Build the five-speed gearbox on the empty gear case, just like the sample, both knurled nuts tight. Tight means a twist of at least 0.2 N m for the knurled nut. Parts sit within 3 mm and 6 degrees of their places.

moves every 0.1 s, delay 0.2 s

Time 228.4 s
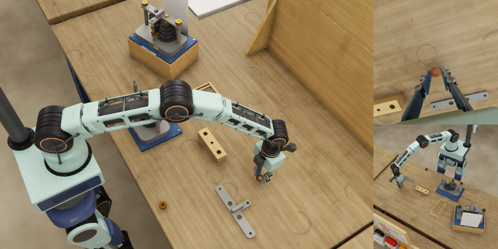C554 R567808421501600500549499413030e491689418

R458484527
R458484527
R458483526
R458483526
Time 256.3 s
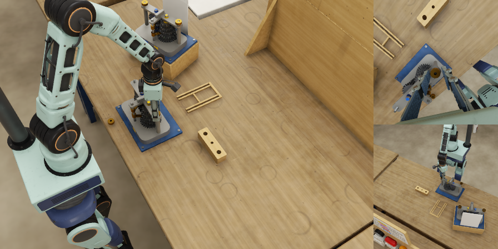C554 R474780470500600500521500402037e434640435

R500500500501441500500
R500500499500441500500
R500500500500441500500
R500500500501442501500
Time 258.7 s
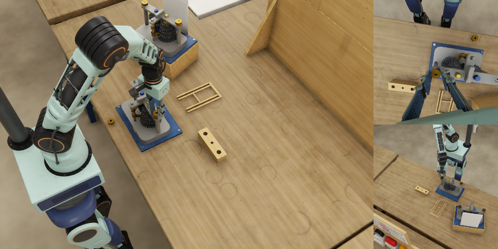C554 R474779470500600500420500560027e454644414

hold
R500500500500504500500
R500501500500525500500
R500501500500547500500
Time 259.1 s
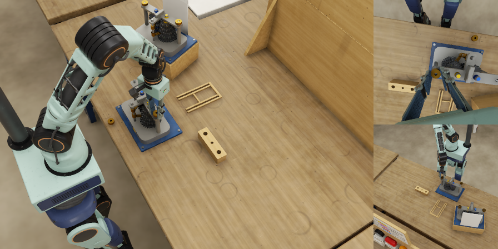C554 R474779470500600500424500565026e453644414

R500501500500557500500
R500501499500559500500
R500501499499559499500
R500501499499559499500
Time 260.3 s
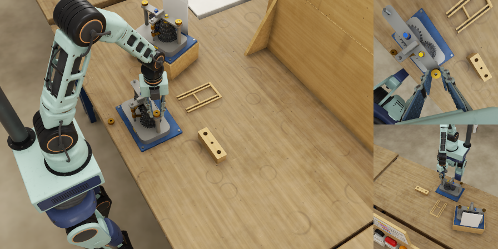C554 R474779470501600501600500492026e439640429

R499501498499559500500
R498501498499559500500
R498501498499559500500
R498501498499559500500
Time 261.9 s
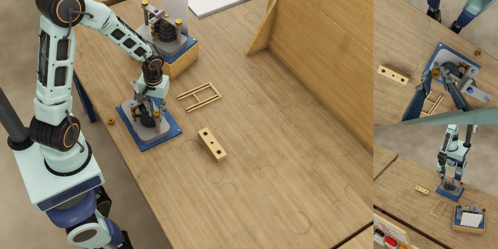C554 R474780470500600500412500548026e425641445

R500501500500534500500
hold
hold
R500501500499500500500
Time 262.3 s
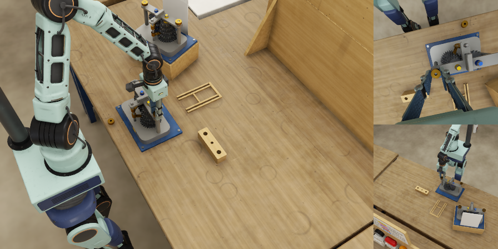C554 R474780470500600501448500586026e420643450

hold
hold
R500501500500500500510
hold
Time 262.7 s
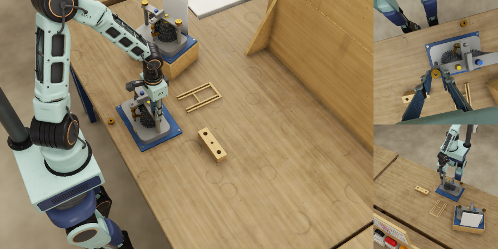C554 R474780470500600500449500586026e420643450

hold
hold
R500500500500495500500
R500500500500475500500
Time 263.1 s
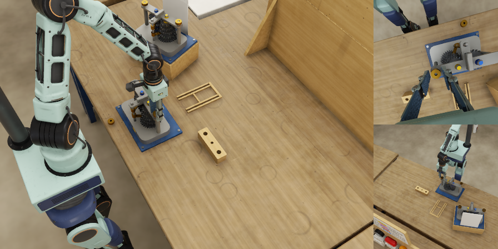C554 R474780470500600500449500586036e420643450

R500500500500454500500
R500500500500443500500
R500499500501440500500
R500499500501441501500
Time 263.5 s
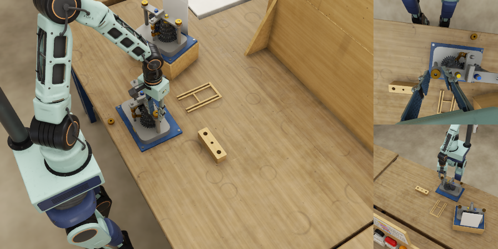C554 R474780470500600500410500543036e423642447

R500500499500441501500
R501500500500441500500
R500500500501441500500
R500500500501441501500
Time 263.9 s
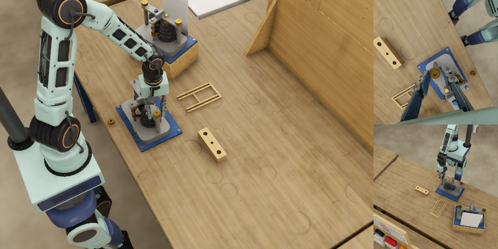C554 R474780470500600500410500457036e428640442

R500500500501441501500
R500500500501441500500
R500500500500441500500
R500500500500441500500
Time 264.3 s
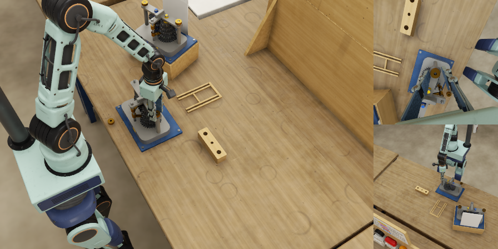C554 R474780470500600500477500403036e432640437

R500500500500441501500
R500500500500442501500
R500500500501441501500
R500500500501440500500
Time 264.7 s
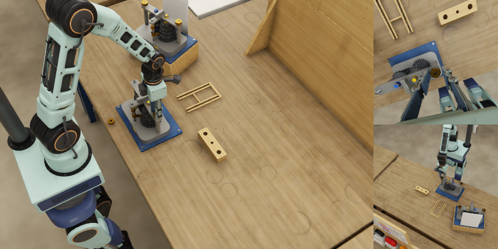C554 R474780470500600500560500420036e435640434

R500500499501441500500
R500500500500441500500
R500500500500441500500
R500500500500441501500
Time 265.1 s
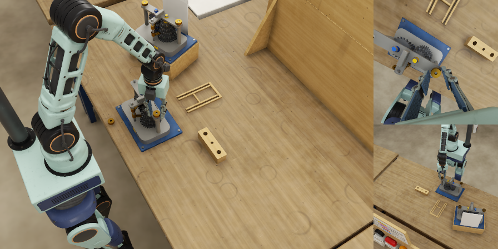C554 R474780470500600500600500496036e438640430

R500500500500441501500
R500500500501441500500
R500500500501441500500
R500500500500441500500
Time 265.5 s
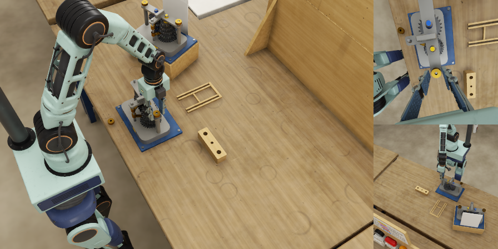C554 R474780470500600500556500583036e442640426

R500501500500442501500
R500500500501441501500
R500500500501442500500
R500500500501442500500
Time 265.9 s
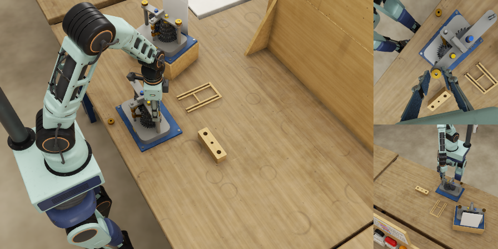C554 R474780470500600500471500596036e447642421

R500500500500445500500
R501500500500466500500
R500500500500487500500
hold
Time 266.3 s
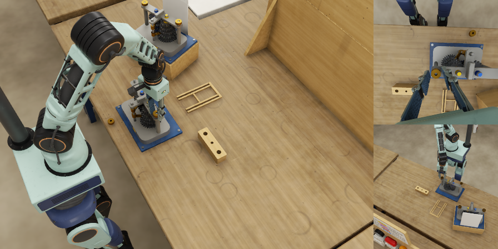C554 R474780470500600500421500561036e452644416

hold
R500500500500501500463
hold
hold
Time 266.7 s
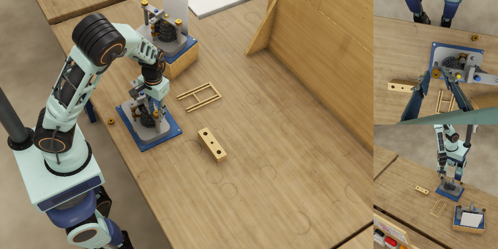C554 R474780470500600500420500560036e452644416

hold
hold
hold
R500500500500504500500
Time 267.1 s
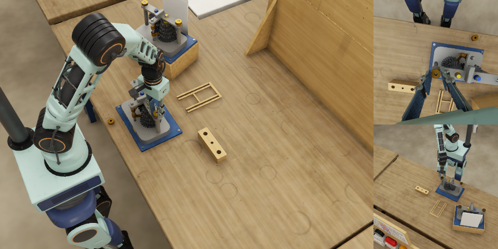C554 R474780470500600500420500560026e452644416

R500500500500525500500
R500501500500547500500
R500501500500557500500
R500501500499558500500
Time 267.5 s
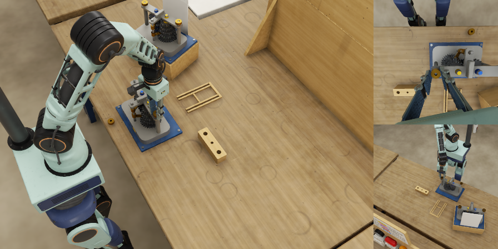C554 R474780470500600500447500585026e450643418

R500501499499559500500
R500501499499559500500
R500501499499559500500
R500501499499559500500
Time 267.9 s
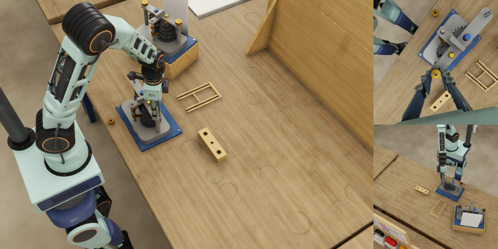C554 R474780470500600501531499595026e445641423

R500501498499560500500
R500501498498559500500
R500501498498558500500
R499501498498560500500
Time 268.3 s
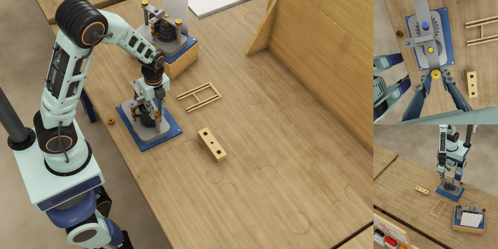C554 R474780470500600501593499536026e440640428

R499501498499560500500
R499501498499560500500
R499501498499560500500
R498501498499559500500
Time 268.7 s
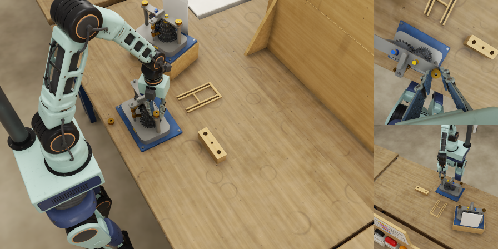C554 R474780470500600501586500450026e437640432

R498501498499559501500
R498501498499558501500
R498501499499559500500
R497501499499560500500
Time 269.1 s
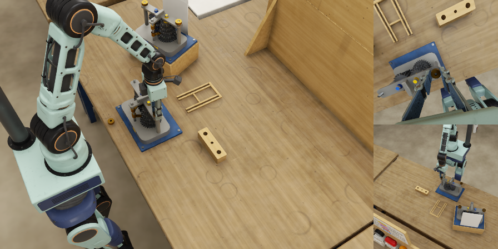C554 R475780470500600501516501401026e433640436

R498501499499559501500
R498501500499558501500
R498501500499558500500
R498501500499558500500
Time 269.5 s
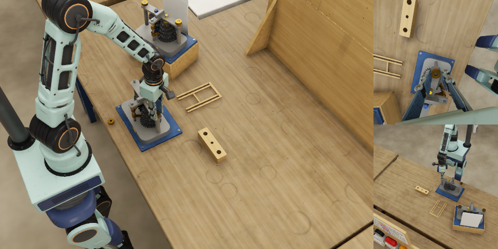C554 R474780470500600501433501426026e430640439

R498501500499559501500
R498501501499560501500
R499501501499559501500
R499501501499558500500
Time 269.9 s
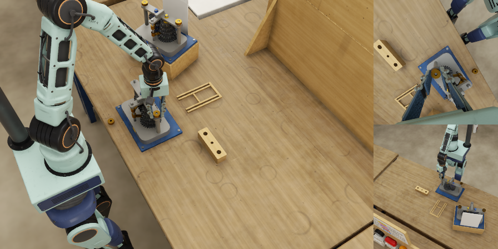C554 R474780469500600500400500506026e426641444

R499501501499559500500e487505517
R499501501500555500500e485507519
R500501501500534500500
hold
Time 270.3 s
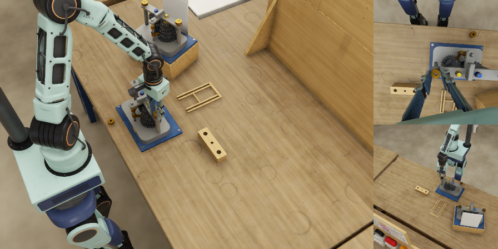C554 R474780470500600500439500579026e420643451

hold
hold
R500501500500500500510
hold
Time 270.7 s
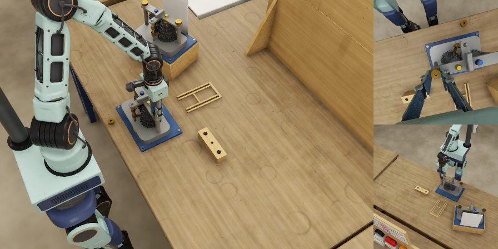C554 R474780470500600500448500586026e420643452

hold
R500500500
R500500500500486500500
R500500500500463500500
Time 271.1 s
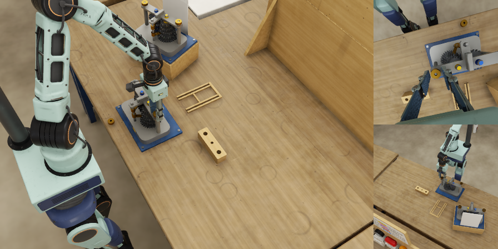C554 R474780470500600500449500586036e420643452

R500500500500447500500
R500499500500443500500
R500500500501442500500
R500500500501441501500
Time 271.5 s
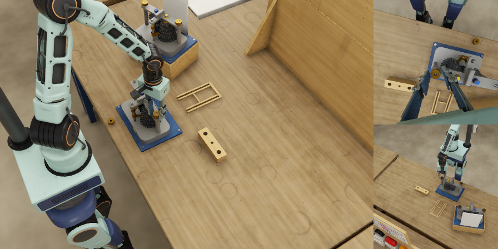C554 R474780470500600500406500533036e423642448

R500500499500442501500
R500500500500441500500
R500500500501442500500
R500500500501441500500
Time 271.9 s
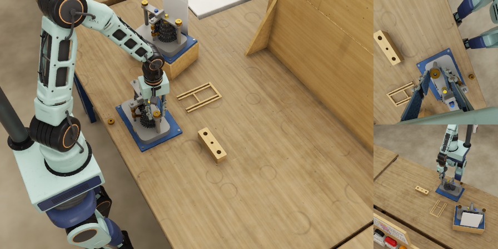C554 R474780470500600500414500448036e428641443

R500500500501442501500
R500500500500442501500
R501500500500441500500
R500500500501441500500
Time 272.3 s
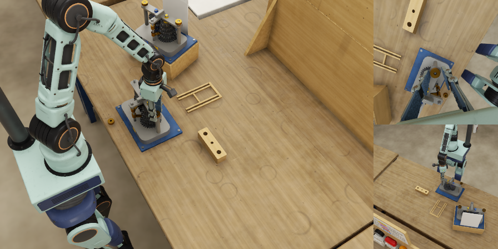C554 R474780470500600500485500401036e432640438

R500500499501442501500
R500500499500442500500
R500500500500441500500
R500500501500442501500
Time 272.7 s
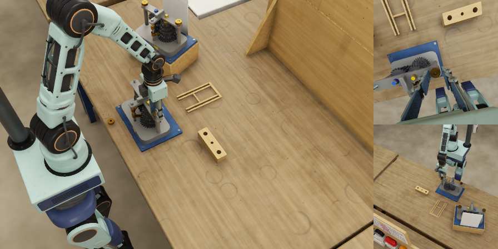C554 R474780469500600500568500427036e435640434

R500500500501442501500
R500500500501442500500
R500499500501441500500
R500500500500442500500
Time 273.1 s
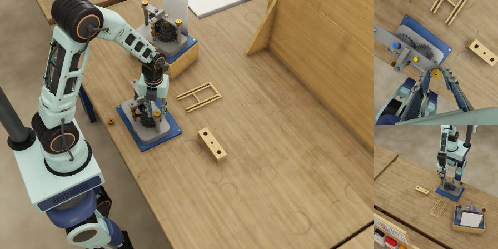C554 R474780470500600500599500517036e439640430

R500500500500442500500
R500500500500441501500
R500500499500441501500
R500501500501441500500
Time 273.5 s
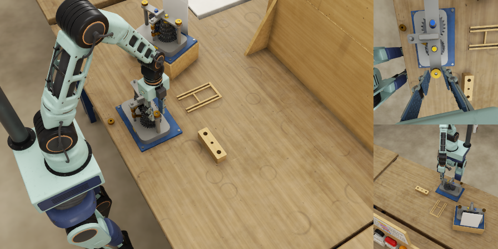C554 R474780470500600500559500580036e443641426

R500500500501441500500
R500500500500441500500
R500500500500441501500
R500500500501441501500
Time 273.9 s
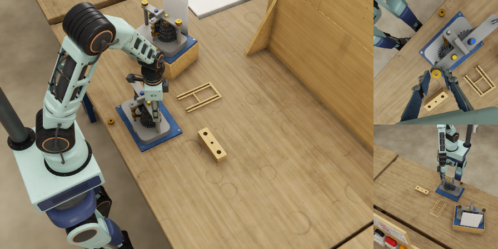C554 R474780470500600500475500597036e447642421

R501500500501455500500
R500500500500478500500
hold
hold
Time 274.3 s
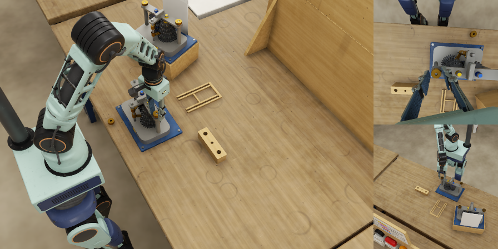C554 R474780470500600500423500563036e452644417

hold
R500500500500500500463
hold
hold
hold
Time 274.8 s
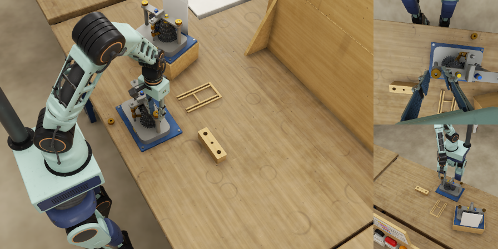C554 R474780470500600500422500563032e452644417

hold
hold
R500500500500513500500
R500500500500535500500
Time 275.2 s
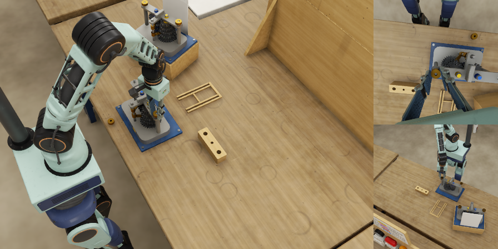C554 R474780470500600500422500563026e452644417

R500500500500551500500
R500501500500556499500
R500501499499556499500
R500501499499557500500
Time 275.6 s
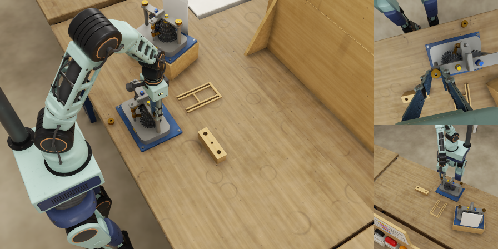C554 R474780470500600500467500594026e448642421

R500501499499557500500
R500501499499555500500
R500501499499556500500
R500501498499556500500
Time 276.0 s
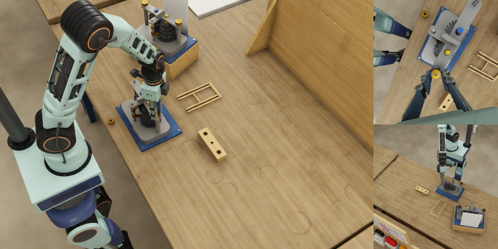C554 R474780470500600501549499587026e443641425

R500501498498557500500
R500501498498557500500
R499501498499555501500
R499501498499556501500
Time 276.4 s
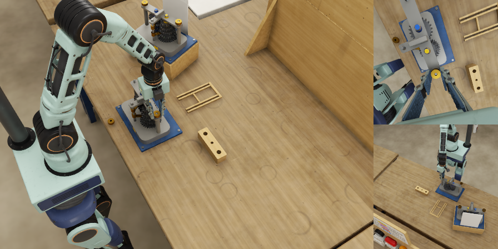C554 R474780470501600501598499521026e439640430

R499501498499556500500
R499501498499557500500
R498501498499556500500
R498501498499557501500
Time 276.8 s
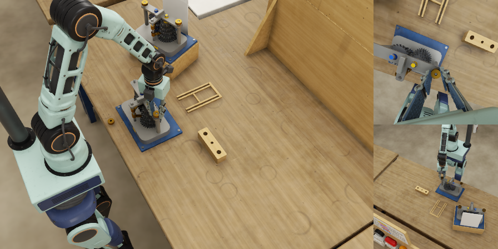C554 R474780470500600501581500442026e436640433

R498501498499556501500
R498501499499557500500
R498501499499556500500
R498501499499556501500
